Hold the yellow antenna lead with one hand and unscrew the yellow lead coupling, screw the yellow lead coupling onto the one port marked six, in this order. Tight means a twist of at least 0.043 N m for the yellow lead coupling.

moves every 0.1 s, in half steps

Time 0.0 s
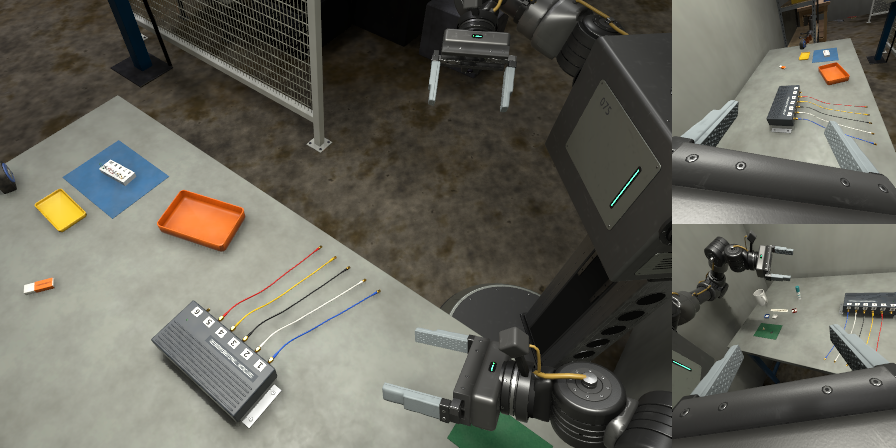C555 R555635406484541410402505520110e562628526 L521656303412533535546541578110e616669242

hold
R500494500 L500494500
R500482500e500482500 L500480500e500482500
R500464500e500464500 L500464500e500464500
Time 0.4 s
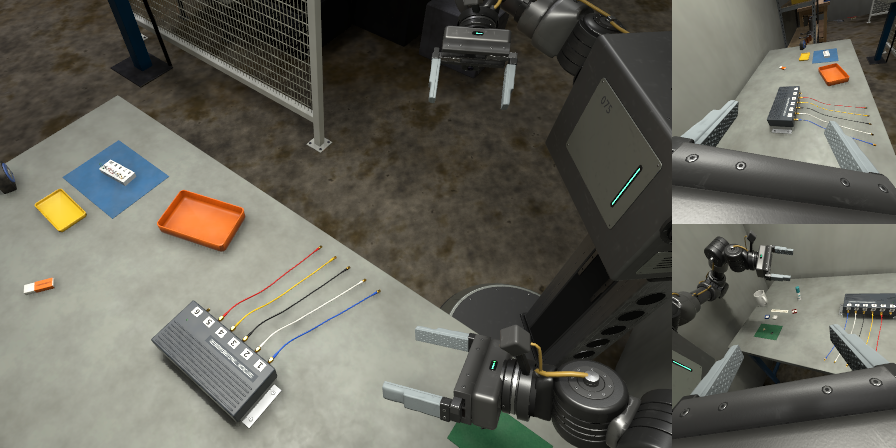C555 R555632406484541410402505520110e562627526 L521654303412533535546541578110e616667242

R502450500e500450500 L502450500e500450500
R502444500e500448500 L502444500e496446499
R500444500e500448498 L500444500e496446499
R500450500e500452500 L500452500e498452500
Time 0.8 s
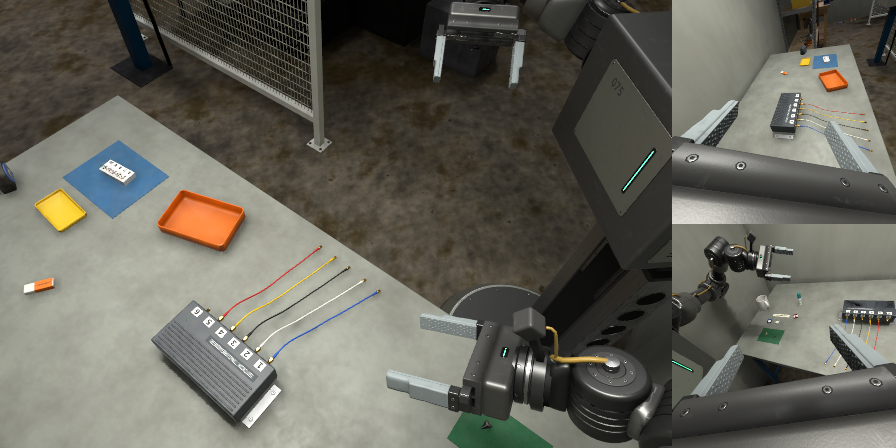C555 R555623406484541410402505520110e562617526 L521644303412533535546541578110e615657242

R500464500e500462502 L500466500e504462501
R500482500e500476502 L500480500e506478501
hold
hold
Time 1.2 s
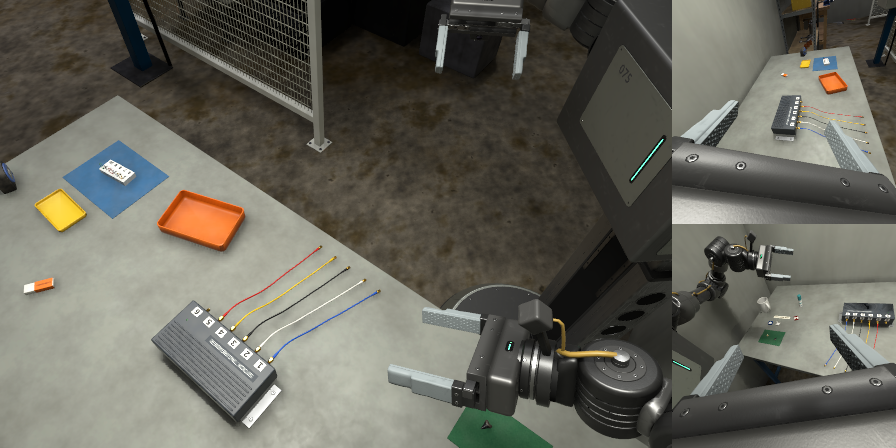C555 R555618406484541410402505520110e562612526 L521640303412533535546541578110e616652242

hold
hold
hold
B500500497
B500500487
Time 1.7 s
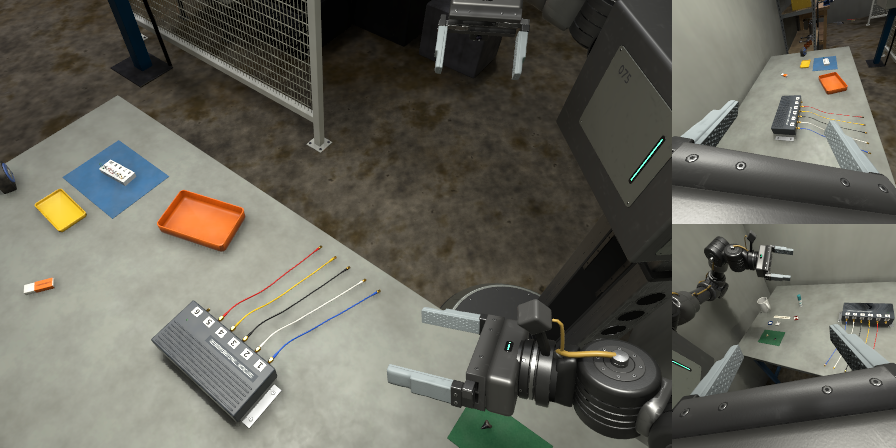C555 R555618406483541410402505520110e563612526 L521640303412533535547541578110e616652242

B500500471
R499500504e509490508 L499500504 B500500455
Re514484512 L499500508 B500500443
R501498508 L499498508 B500500435
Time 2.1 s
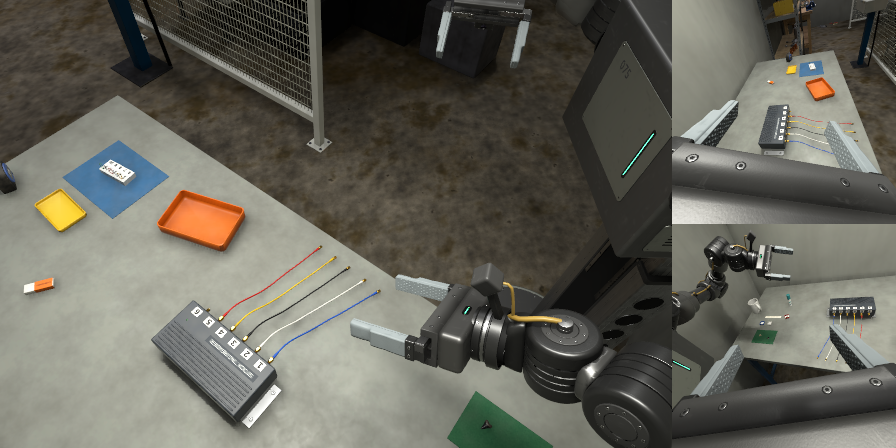C555 R557618417473541413405505532110e580610537 L510640319417533545556541572110e597652248

Re510490505 L500498504 B500500430
B500500431
B500500435
B500500441
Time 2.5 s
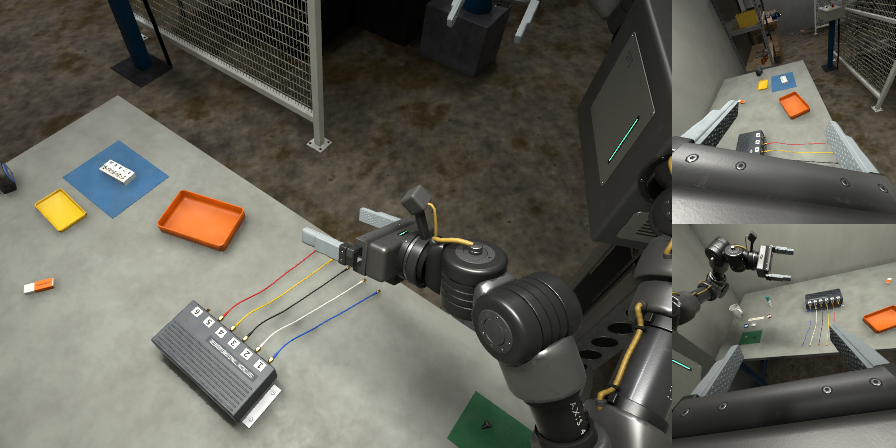C555 R564618437455541420414505551110e612609549 L498640351428533562569541559110e567652263

B500500453
R500500498 L502500498 B500500467
Re489510498 L501500496 B500500482
L501500494 B503500495
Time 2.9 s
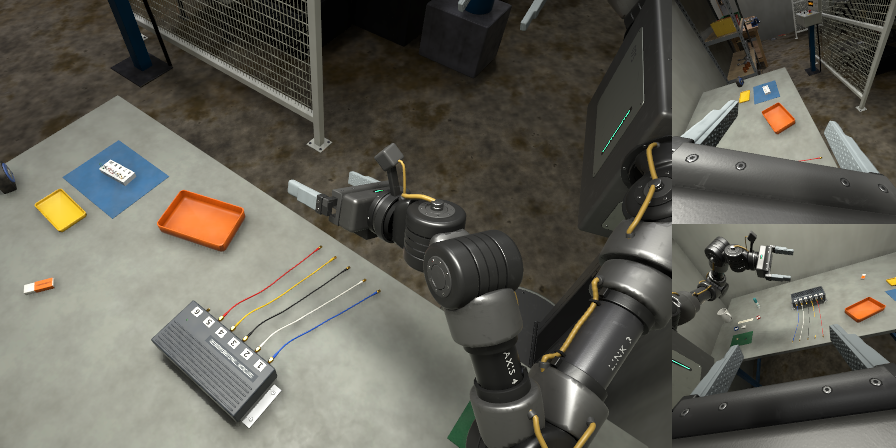C555 R569618447447541426420505560110e628609552 L494640368435533569575541551110e553652272

R499500494e481520497 B512500501
B524500502
B535500501
B545500500
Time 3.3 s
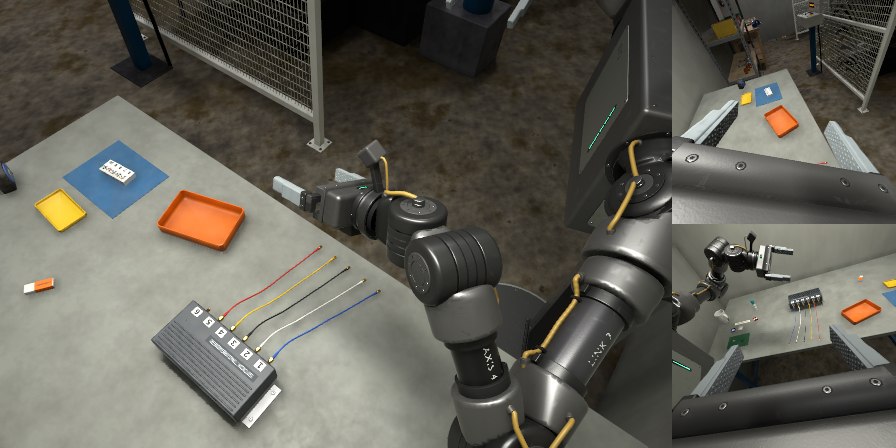C555 R560618448447541426420504560110e617612555 L486639370435532569575541551110e545652275

B553500500
B559500501
L500500498 B563500501
B565500501
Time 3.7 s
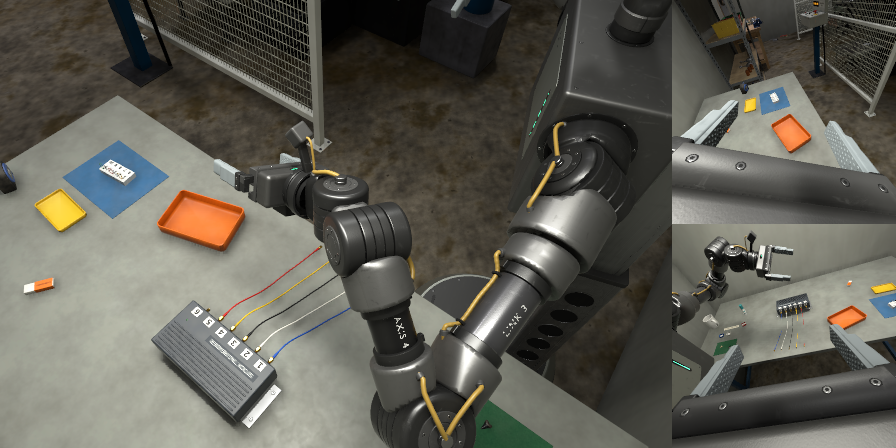C555 R536618457447541425420505560110e593612564 L462640379435533569575541551110e522652283

B566500500
B563500500
B556500500
B551500501
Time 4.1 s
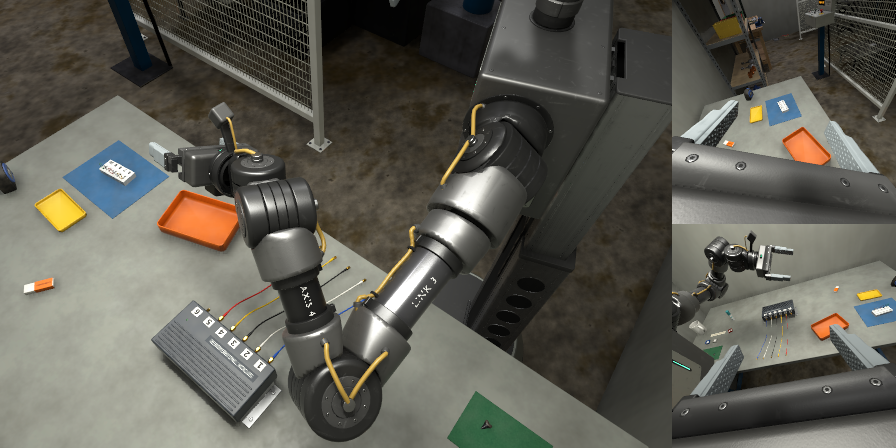C555 R510618467447541425420505559110e568612573 L435640388435533569575541551110e497652293

B541500500
B531500500
B520500500
hold
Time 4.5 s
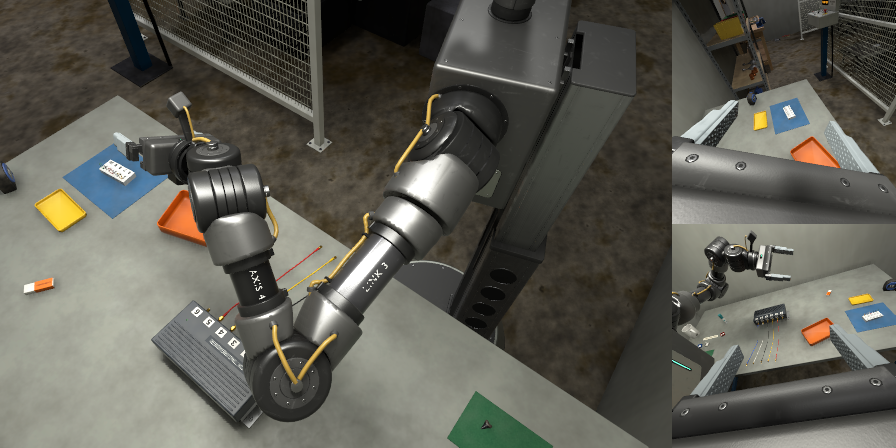C555 R496618472447541425420505559110e554612578 L422640393435533569575541551110e483652298

B501500505
B499500514
B500500525
R495500497e507490503 L497502497 B500500534
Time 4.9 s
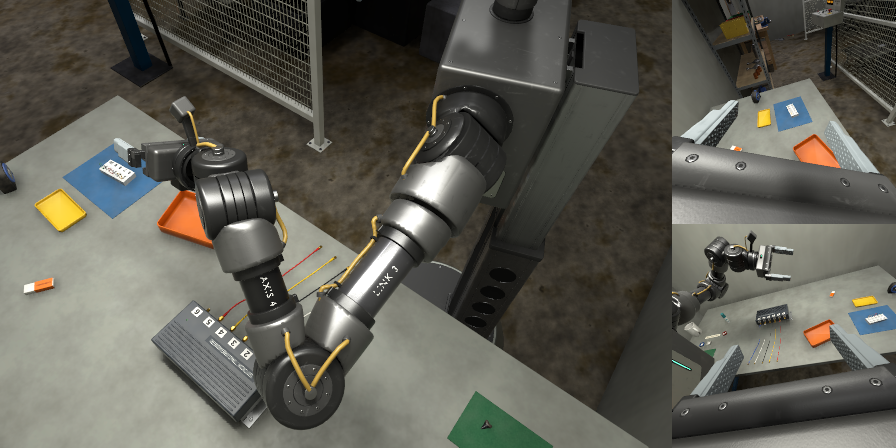C555 R496618469450540423417505556110e548612577 L425639387432532566573542554110e488652294

Re504492501 B500500543
B500500551
L504498497 B500500559
R504498498 B500500566
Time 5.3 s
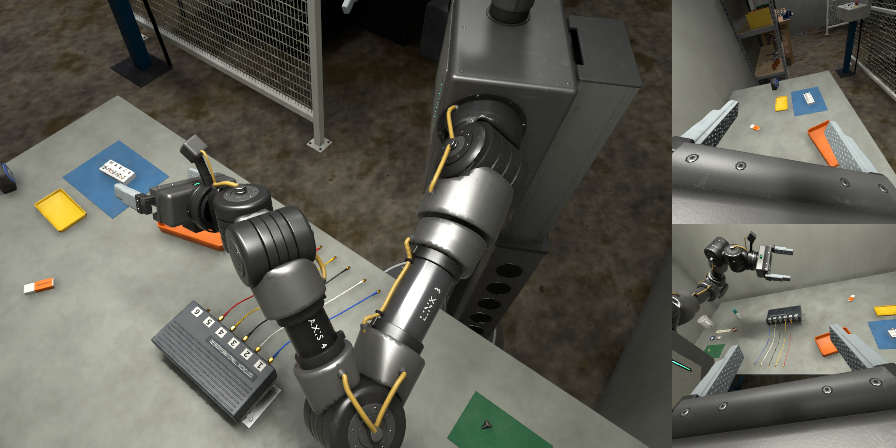C555 R489618455462541417410505543110e526611570 L431640363423533555564541565110e509652281

L502500496 B500500571
B500500575
B500500577
B500500580
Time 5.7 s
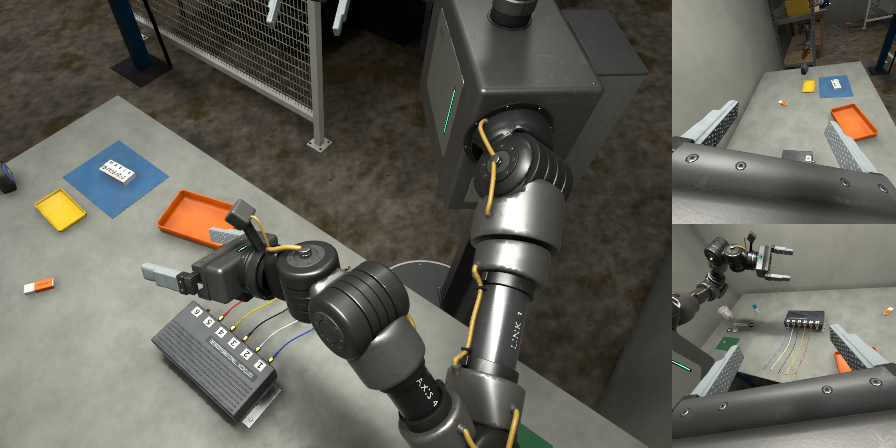C555 R484618434482541411403505522110e494611555 L448640331413533537548541577110e542652269

B500500582
Re495508497 B500500580
B500500577
B500500574
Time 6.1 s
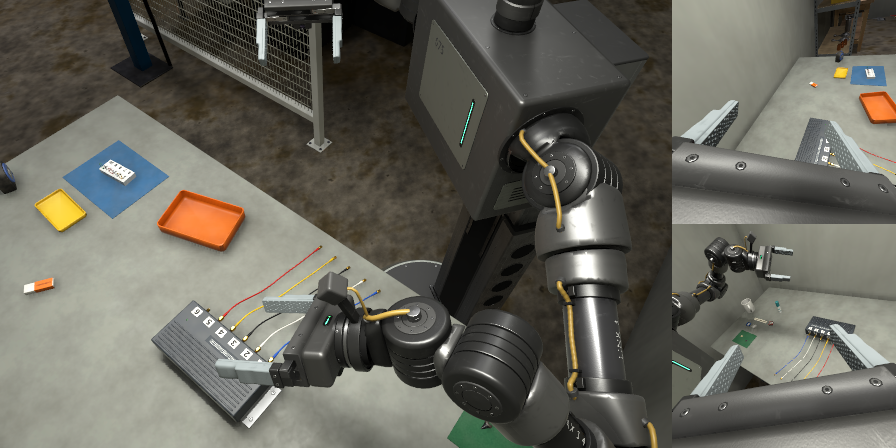C555 R484618413501541409400505501110e464612529 L471640305407533517531541586110e580652264

B500500570
B500500564
B500500558
B500500551
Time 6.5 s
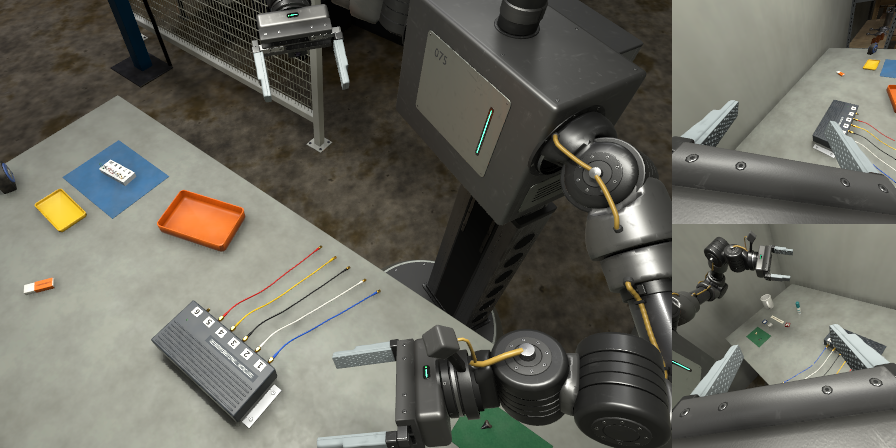C555 R489618392522541411402505478110e446612504 L500640283406533496510541591110e612652267

L499500502 B500500542
L498500503 B500500533
B500500523
L497498503 B500500513
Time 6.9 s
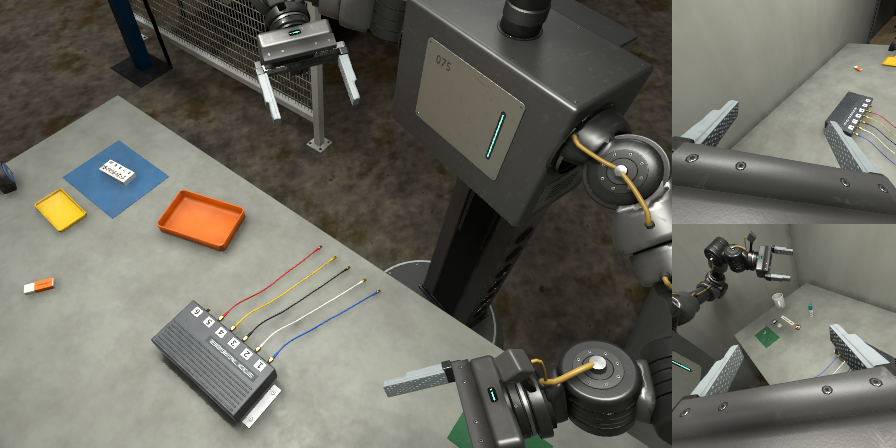C555 R492618382531541414405505468110e438612490 L515640276406533486501541591110e628652271

R499500504
hold
L499500501
hold
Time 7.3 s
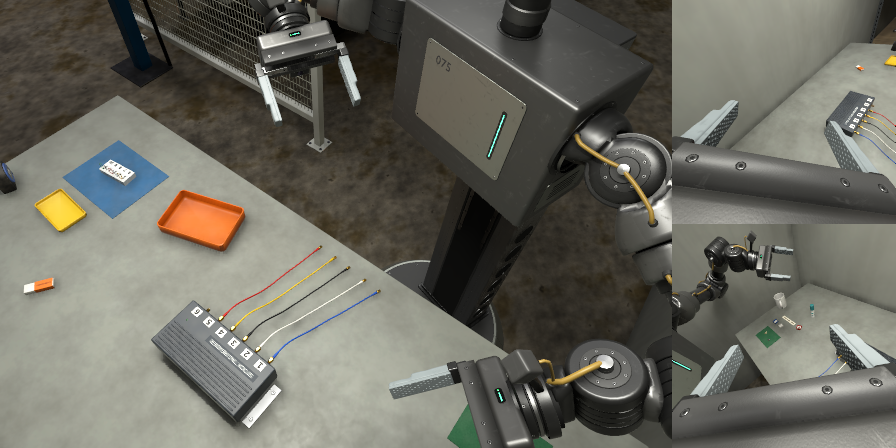C555 R493618382532541414406505468110e437612489 L516640276407533485500541591110e629652272

hold
hold
R485514492504506498460 L484512512500500500460
R468530485507512495460 L465526525500498500460
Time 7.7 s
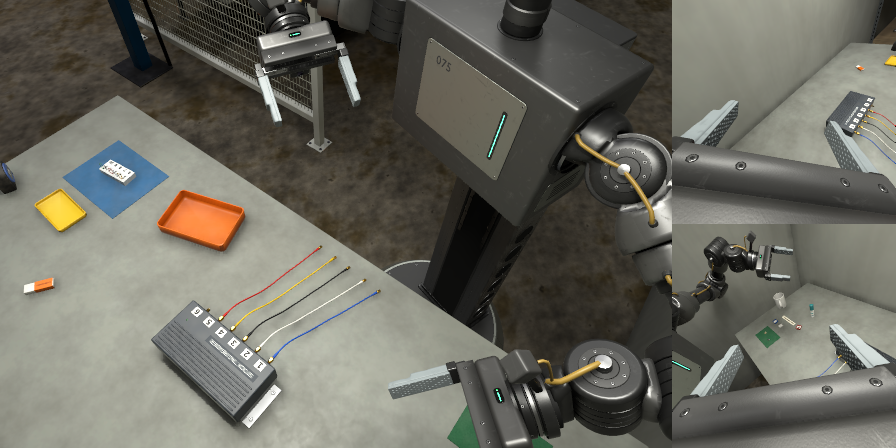C555 R492619381531541414405505469108e437612489 L515640276407533485500541591110e627653272

R449550476511518494460 L443544537503496500460
R434564471515522492460 L429556544506494500460
R430570470515526492460 L425562551508492499460
R430570470515526492460 L427562555508490499460
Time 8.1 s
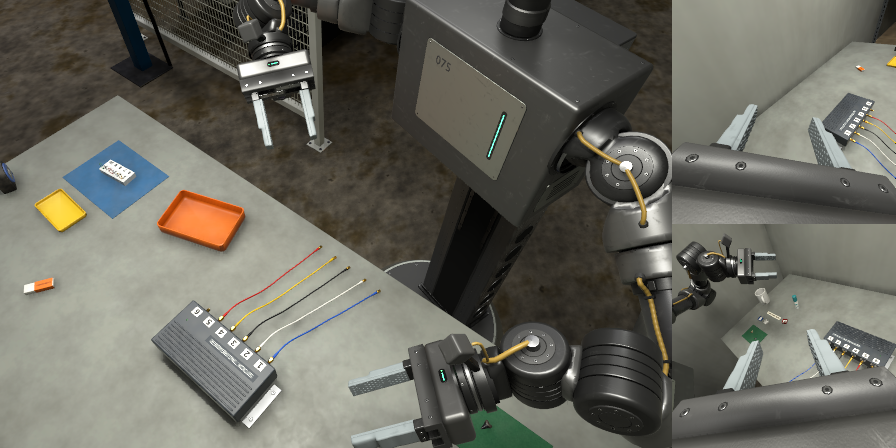C555 R480630376521547414402513483050e436617486 L502650285407533483497538592059e611662272

R432572474515526492465 L431562559510488498460
R433572476515526492500 L433564561513488498472
R434574479514526493500 L436564561514486499500e411546534
R435576480514524493500 L437568562514484499500e420542536
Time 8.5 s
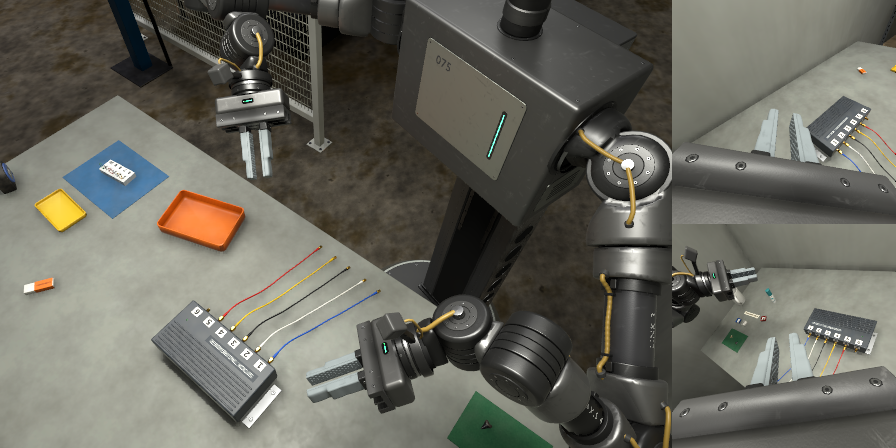C555 R469643372511554417402518499015e435623482 L490661295409536479491532594016e592672278

R437578481514524493500 L442568563515482498500e419544543
R438576483514524493500 L445566566517482499500e424552558
R444570488511520494500 L451560561517482499500e435560565
R451564492511518494500 L458556556515482498500e458556556
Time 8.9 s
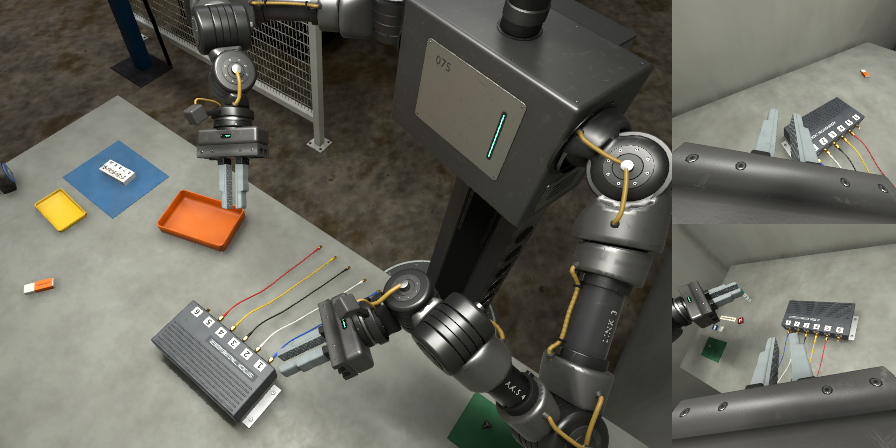C555 R455660368500562422404523518015e434629478 L478676309413540472478520595016e577682288

R456562493510516495500 L461550556514484499500e476512518
R456564493510516495500 L465554557517482499500e471460482
R453570493510516495500 L467558556518480497500e444438472
R449572495508516497500 L465562560520478499500e425450503
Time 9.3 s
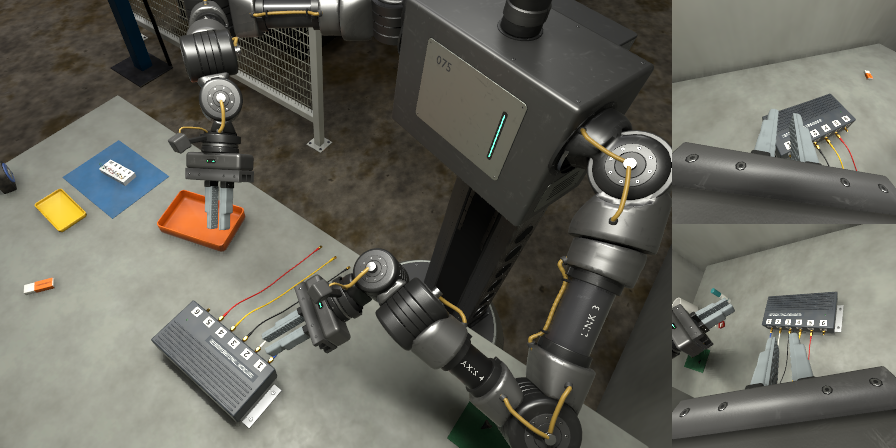C555 R447671367495567426407525528015e435635476 L471685319417544466468511594016e569679289

R448580499508516497500 L463566569523476499500e420484533
R448584505508516497500 L465570576525474498500
R451584504507514495500e506534500 L471570578527472497500
R454586507507512495500 L475568579527472497500
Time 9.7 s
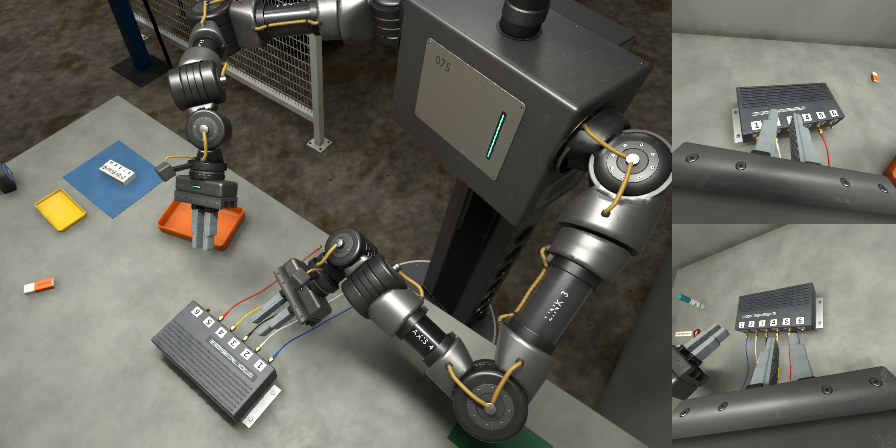C555 R435689367489572431412526540015e435642475 L463700334425552459450495586016e554679298

R455586508505510497500 L479566578527472497500
R462576509 L483558568521476497500
R472560510501504499500 L488546553517480499500
R485536508 L493526532511488499500
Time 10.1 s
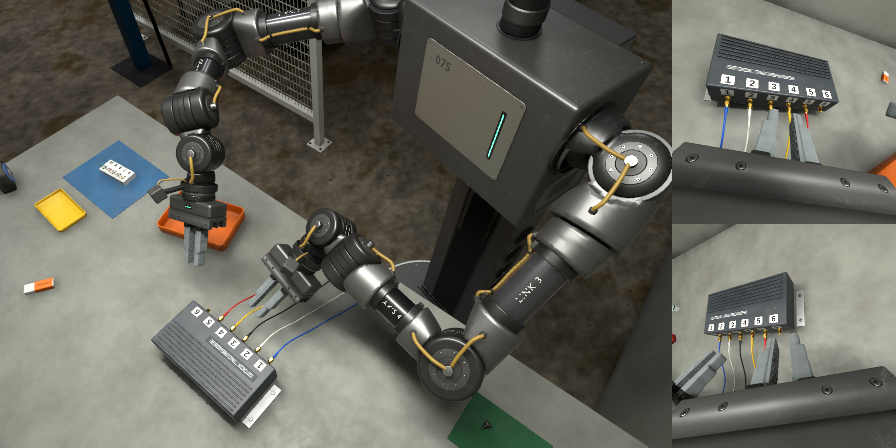C555 R428703368488574434414526545015e437649476 L460711347432559456437485576016e546685313

R495514503
hold
hold
hold
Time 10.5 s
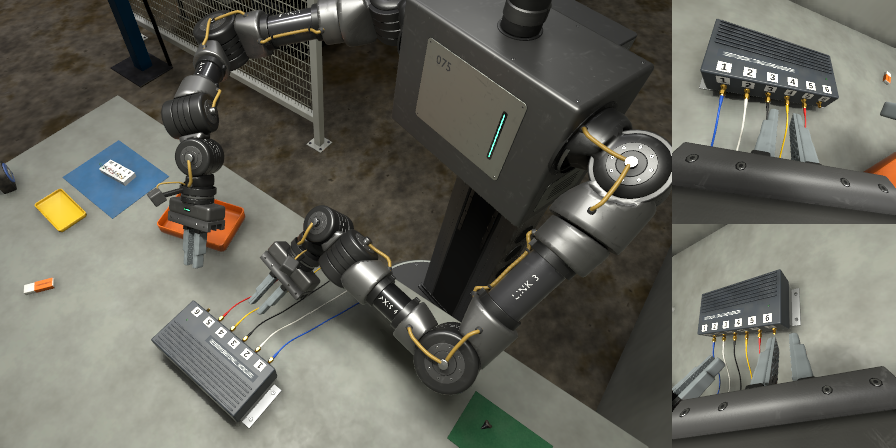C555 R427706369487574434415526546015e437650477 L460713349434561456434482573016e545686315

hold
R512504487502500494500 L493506502497496503500
R524510473505498486500 L487512499496492507500
R536516457508498475500 L479520497498486511500
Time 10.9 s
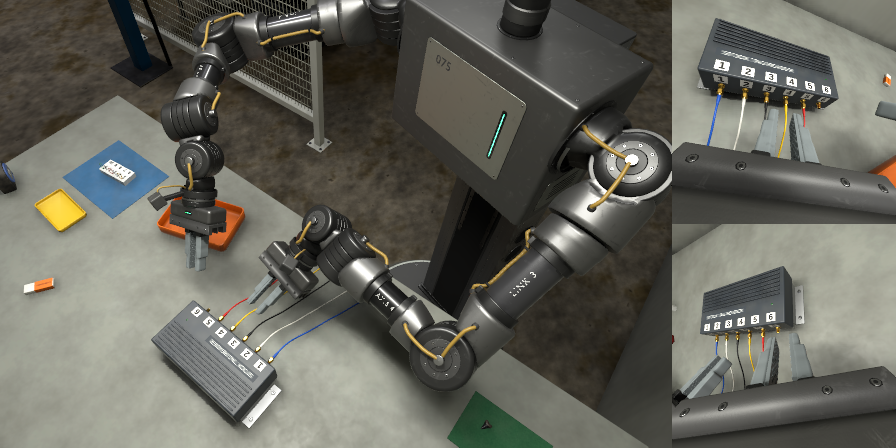C555 R429707366491575435416529545015e437650473 L458715350434559453433482572016e543683315

R539522449511498470500 L474528496498482514500
R541526448512498465500 L473532495497478516500
R541528454512496465500 L476532494494478516500
R537530461512496465500 L481530497495486512500
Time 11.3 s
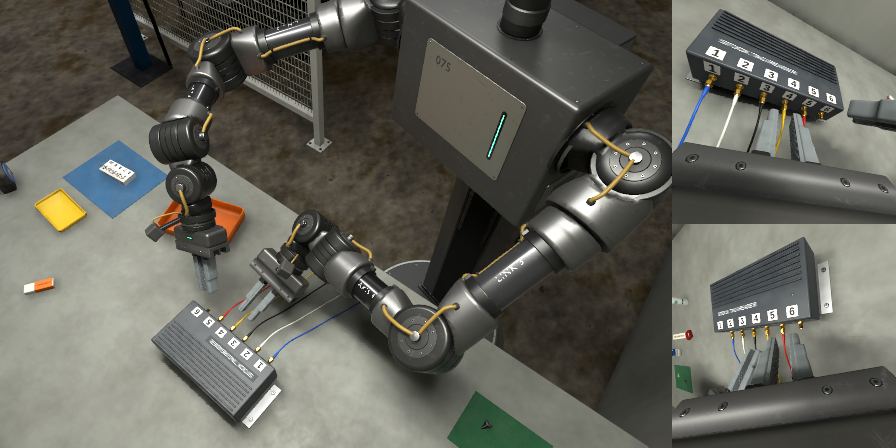C555 R437712357510580441423544547015e437652459 L453721348435551443426476563016e534677319

R535530464512496465500 L486526498498492506500
R532532467511498464500 L491520498
R531532468511498467500 L493516499
R528536469507498477500
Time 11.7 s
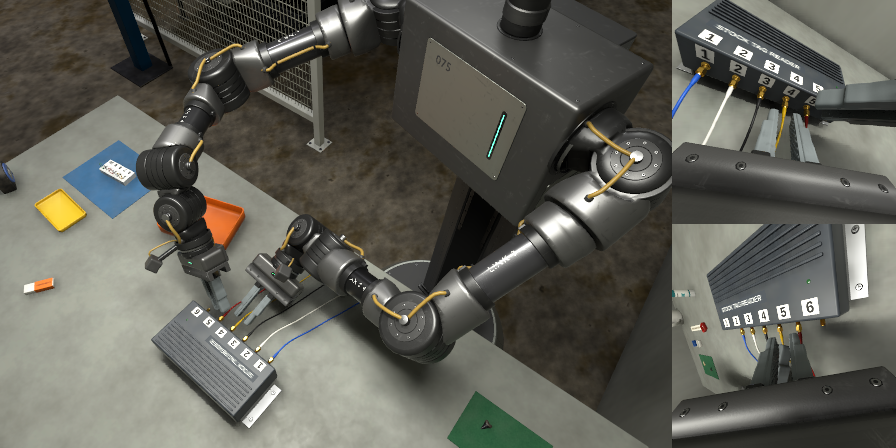C555 R442717351528579446433556549015e440654445 L451725348436548440424475560016e532676323

R524536470504498490500
R518534476
R513528482
R509522487
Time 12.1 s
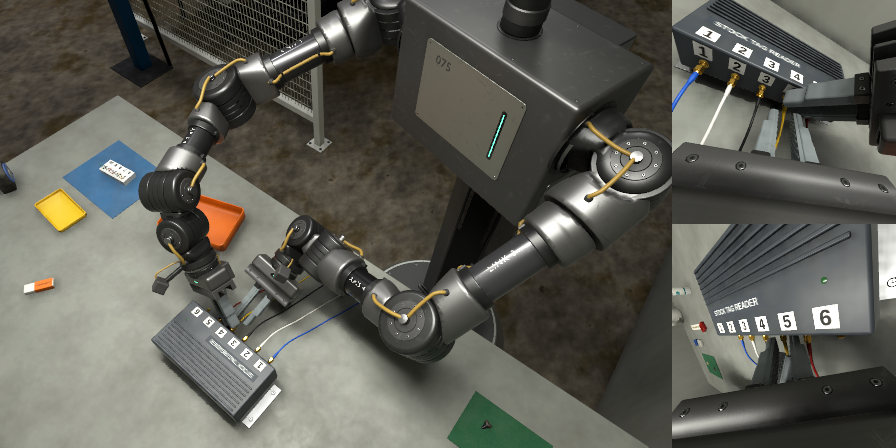C555 R447725345534578449437560550015e443656437 L451725348436548440424475560016e532676323

R506514490
R502508494
hold
R501500501
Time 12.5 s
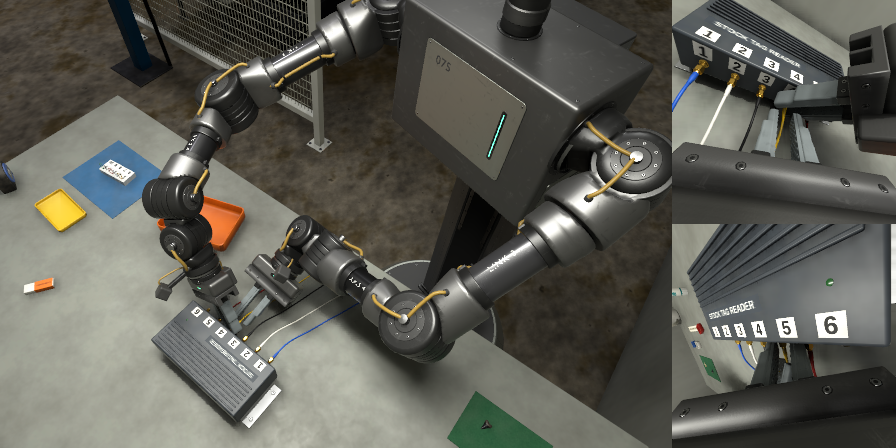C555 R448727343534579448437560550015e444658436 L451725348436548440424475560016e532676323

hold
hold
L500500500500500500484
hold
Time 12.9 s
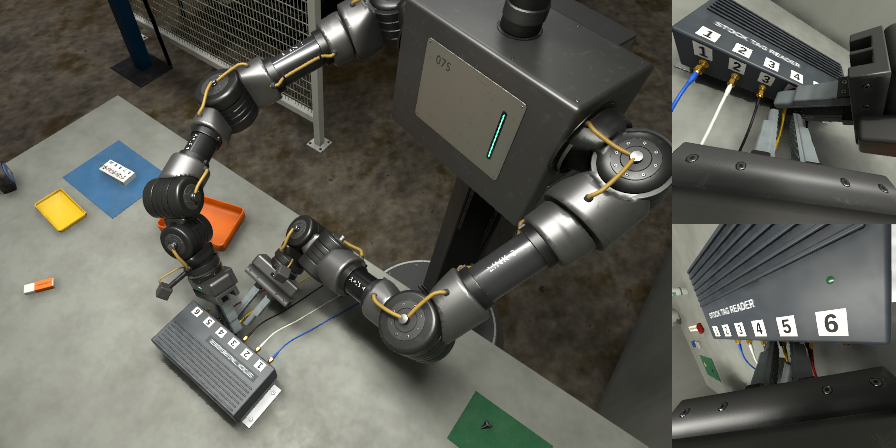C555 R448727344534579448437560550015e444658436 L451725348436548440424475560014e532676323

hold
hold
R500500500500500500485
hold
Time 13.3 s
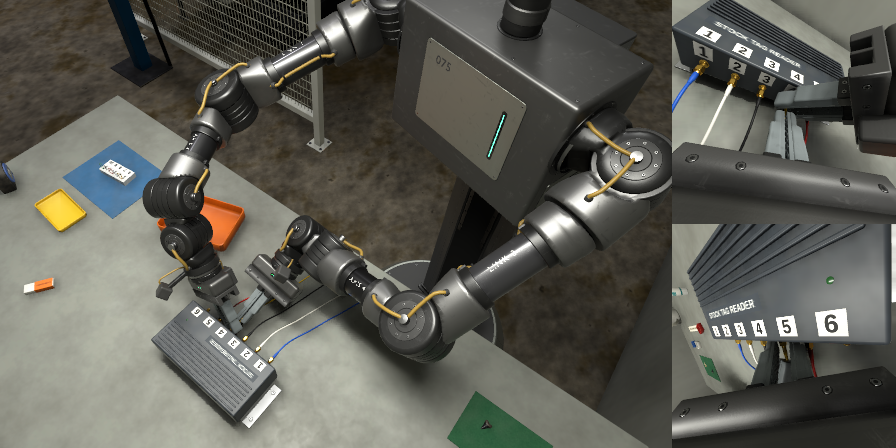C555 R448727344534578448437560549009e444658436 L451725348436548440424475560002e532676323

hold
R500500500
hold
hold
R500500500506500505500 L500500500501500501500
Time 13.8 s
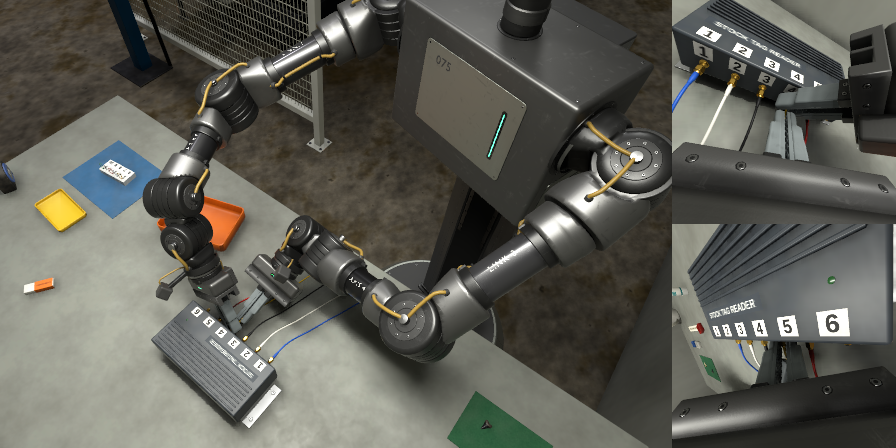C555 R448727343534579448437560550008e444658436 L451725348436548440424475560002e532676323

R500500500511500512500
R500500500518500524500
R500500500528500535500
R499502501537500546500 L501500501
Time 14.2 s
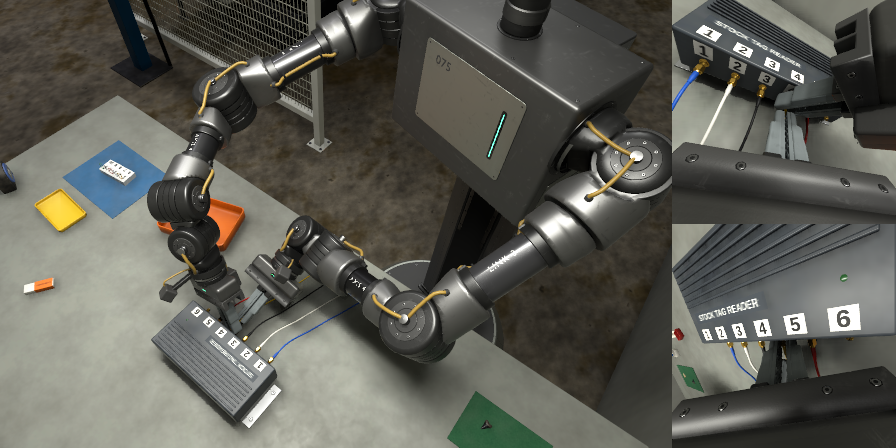C555 R448727344521589459429543556008e445653431 L451725348436548440424474560002e532676323

R499502501543500554500
R499502501543500557500
R499500501544498555500e568446381 L500500500
R499500501540498551500e579444383
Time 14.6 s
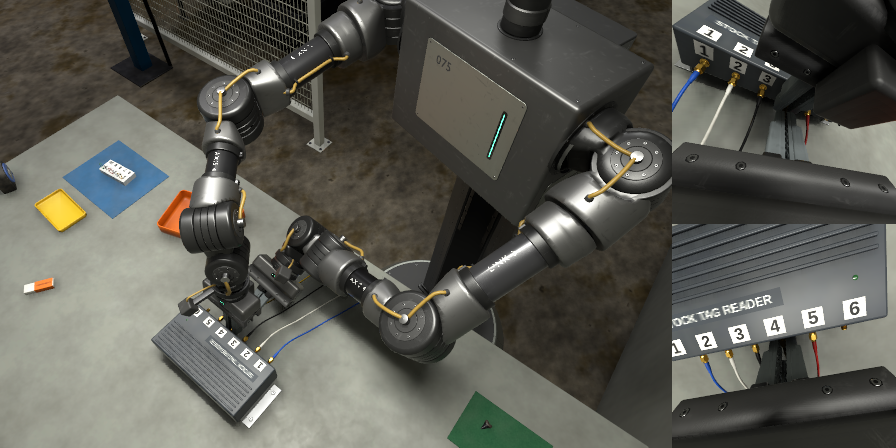C555 R447727344490598484422502563008e453643410 L451726348436548440424474560002e532676323

R499500501535498545500e586454397
R499500501525500533500
R499498501517500520500e552488453
R500498500508500509500
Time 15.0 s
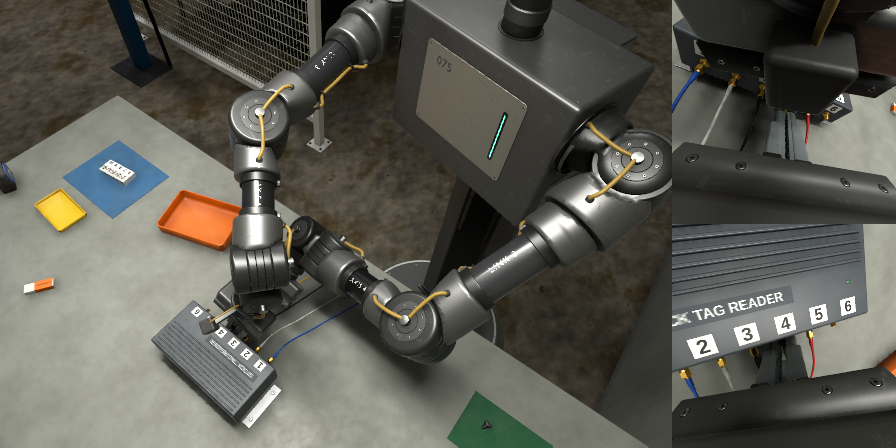C555 R447727344462592506426466558008e468638394 L451726348436548440424474560002e532676323

hold
hold
hold
R500500500489500488510
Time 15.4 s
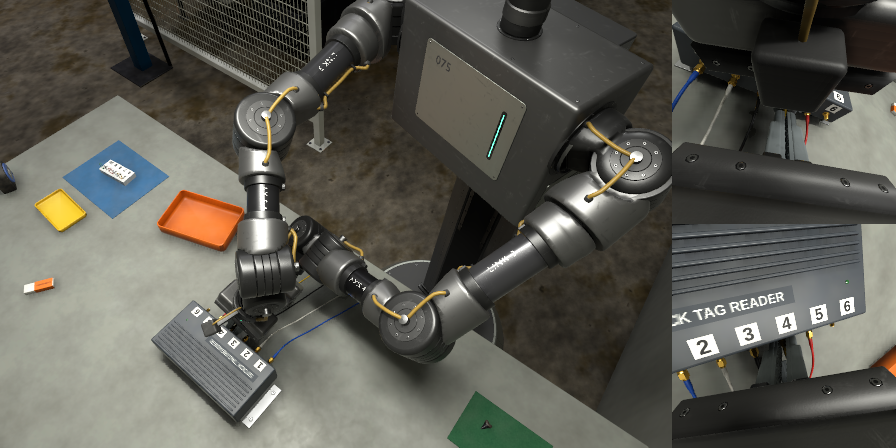C555 R447727344461592507427464558008e469637393 L451726348436548440424474560002e532676323

R500502500477500472507
R503504500460500449500
R504504498446500431500
R504500498437500420500
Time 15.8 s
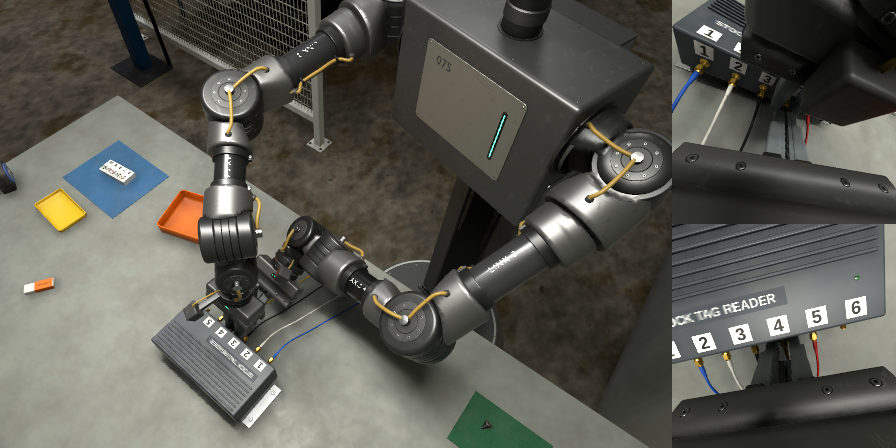C555 R447728344483598489422493562015e452638411 L451726348436548440424474560002e532676323

R503496497436500419500
R501494499446498434500
R500494500462498456485
R501498499489500488500
